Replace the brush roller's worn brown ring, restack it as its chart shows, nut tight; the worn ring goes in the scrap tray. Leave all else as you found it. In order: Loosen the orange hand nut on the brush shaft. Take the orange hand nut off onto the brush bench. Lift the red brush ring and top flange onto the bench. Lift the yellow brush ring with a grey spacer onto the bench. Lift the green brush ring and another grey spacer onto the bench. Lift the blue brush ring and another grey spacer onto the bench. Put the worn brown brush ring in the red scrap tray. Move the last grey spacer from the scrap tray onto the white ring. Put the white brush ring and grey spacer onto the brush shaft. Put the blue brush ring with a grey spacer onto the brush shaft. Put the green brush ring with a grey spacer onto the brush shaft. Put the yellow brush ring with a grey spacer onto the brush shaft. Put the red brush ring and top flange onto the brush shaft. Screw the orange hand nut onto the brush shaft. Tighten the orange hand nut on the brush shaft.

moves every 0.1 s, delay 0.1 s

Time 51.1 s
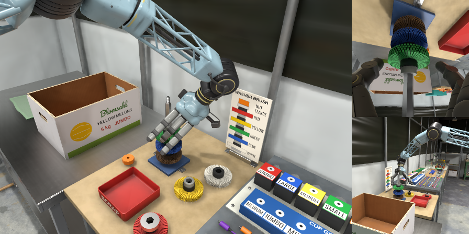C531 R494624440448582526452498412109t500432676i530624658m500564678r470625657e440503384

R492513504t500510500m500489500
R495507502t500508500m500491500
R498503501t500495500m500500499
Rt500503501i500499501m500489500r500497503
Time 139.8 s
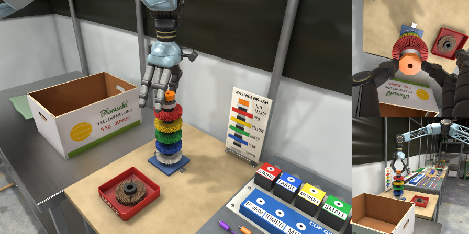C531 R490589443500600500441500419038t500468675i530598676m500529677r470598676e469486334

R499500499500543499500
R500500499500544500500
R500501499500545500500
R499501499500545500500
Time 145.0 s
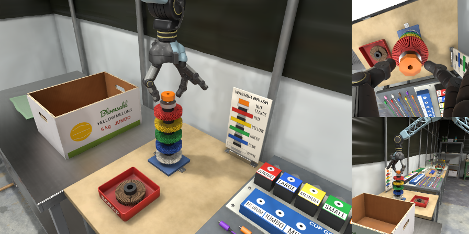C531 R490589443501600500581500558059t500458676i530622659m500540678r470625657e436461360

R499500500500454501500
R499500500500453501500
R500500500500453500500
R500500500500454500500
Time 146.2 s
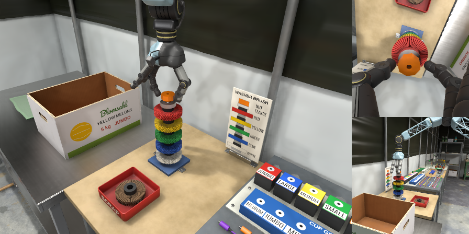C531 R490589443500600500408500539058t500458676i530622659m500540678r470625657e454469345

R500500500500456500500e514512489
R501500499500456500500
R500500499500456500500
R500499500500456500500
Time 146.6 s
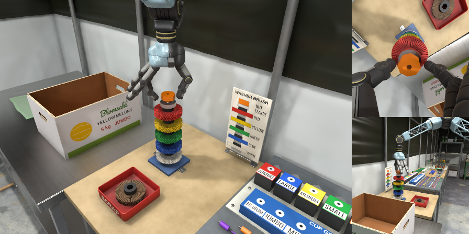C531 R490589443500600500404501472058t500458676i530622659m500540678r470625657e460474340

R499500500500455501500
R500501500500455501500t500501500i500503497m500499500e520523487
R500501500500456500500t500504500m500495500e529538481
R501501500500458500500t500508500m500492500e529544481
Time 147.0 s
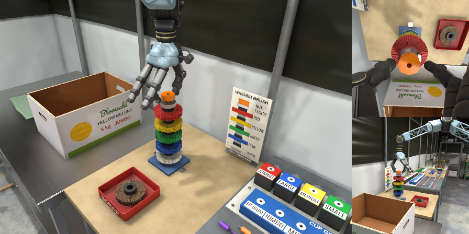C531 R490589443500600500436500423058t500458676i530622660m500539678r470625657e465480337

R501500500500465500500t500511500i500503497m500489500e518530488
R500499500500481500500t500512500m500490500
Rt500504499i500503497m500494498r500499501
Rt500508497i500500499m500485495r500494505
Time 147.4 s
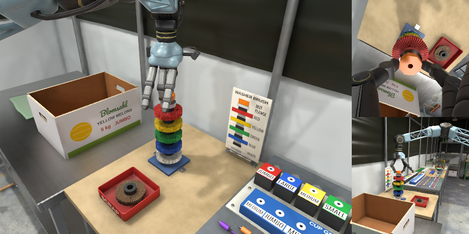C531 R490589443500600500473500404041t500467676i530621661m500531679r470624657e473492331

Rt500514495i500497503m500476491r500493506
R499500500500507500500t500516495i500494505m500474491r500492506
R499500500500523500500t500517495i500494505m500474491r500492506e497495502
R499499500500537500500i500493505r500492506
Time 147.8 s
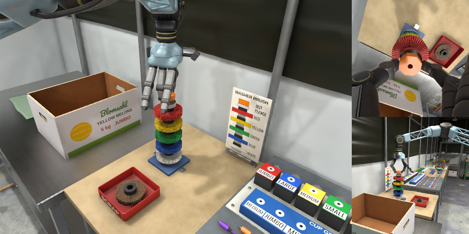C531 R490590443500600500458500409038t500467675i530615666m500529677r470616664e472491332

R499499500500543499500i500494504r500492505
R499500500500543499500i500496503r500492505e487479509
R499500500500543500500i500495503r500492505e478469516
R499499499500544500500r500492505
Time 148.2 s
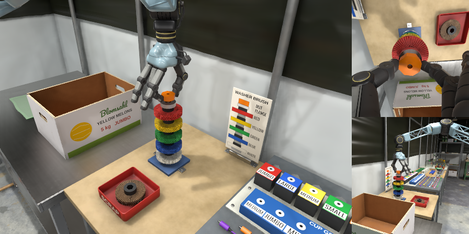C531 R490590443500600500416500446038t500467675i530609669m500528677r470607670e469485334

R499499499500545500500i500498501r500492505
R499499499500545500500i500497501r500493504
R499499499500544500500
R499499499500544500500i500496502m500476492r500498501
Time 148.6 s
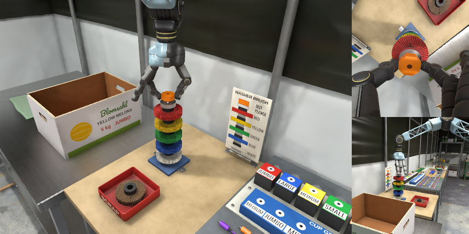C531 R490590443500600500402500519038t500466676i530603672m500528677r470598675e460475341

R499499499500545500500i500494503
R498500499500545500500
R498499499500545500500
R498499499500544500500t500518495i500497501r500499500
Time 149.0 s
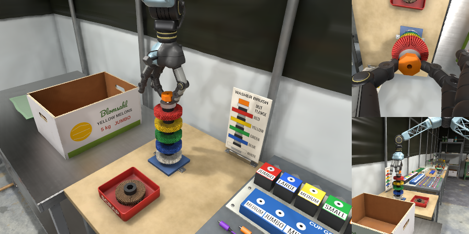C531 R491590443500600500436500577038t500466675i530598675m500528677r470597676e454470345

R498499499500545500500
R498499499500546500500i500497501r500499500e488492509
R498499500500546500500r500498500
R498499500500547500500
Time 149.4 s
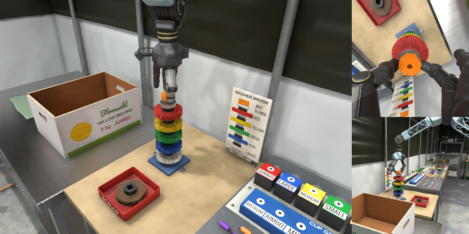C531 R491590443500600500500500600038t500467675i530595676m500528678r470595676e449466349

R498499500500547500500
R498499500500546500500
R498499500500546500500
R498499501500547500500
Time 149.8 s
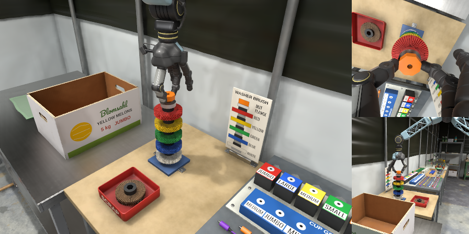C531 R491590443500600500558500581038t500467675i530595676m500529678r470594676e444464353

R498499501500547500500e486495511
R498499501500546499500
R498499501500546499500
R499499501500546500500
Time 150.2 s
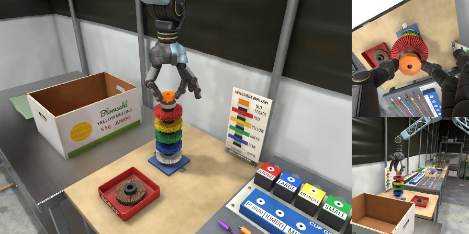C531 R491590442501600500599499515038t500467675i530595676m500529678r470594676e435461359

R499499501500547500500
R499499501500547500500
R500499501500546500500e487499511
R500499501500546500500
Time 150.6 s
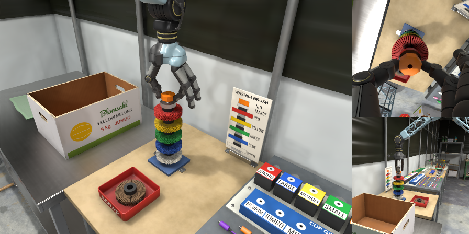C531 R490590442500600500585500447038t500467675i530595676m500529678r470594676e429460365

R500499501500547499500
R500499501500547499500
R500499500500546500500
R501499500500546500500
